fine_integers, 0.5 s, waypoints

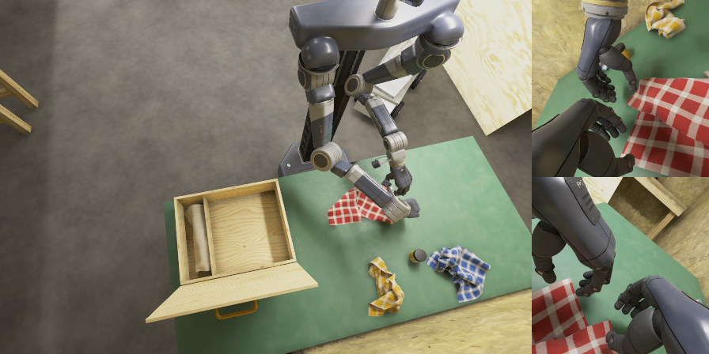R 517 81 904, -5 4 -100, -3 100 4, 34, tips 15 23 124, 21 71 125, 4 72 125, -12 72 121, -27 74 110. L 418 89 897, 3 -1 -100, -96 -29 -3, 33, tips 15 -23 124, 21 -71 125, 4 -71 125, -13 -72 121, -28 -74 109. Base. Camera 710 -538 2060, -38 9 -92, 24 97 0
51652,8058,90395,550,-30880,-588,3360,1516,2283,12413,2115,7089,12527,408,7196,12507,-1247,7198,12143,-2750,7370,10954,41820,8893,89686,-25112,18648,-427,3274,1531,-2306,12405,2108,-7070,12547,423,-7091,12489,-1255,-7179,12144,-2778,-7388,10937,0,0,0

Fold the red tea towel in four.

51524,7756,88274,541,-30895,-635,2763,1524,2422,12379,2115,6755,12528,411,7029,12605,-1249,7049,12144,-2750,7127,10955,41857,9017,87948,-25082,18615,-461,3262,1542,-2278,12409,2107,-6996,12522,422,-7098,12485,-1258,-7174,12147,-2771,-7373,10937,-4,-19,2
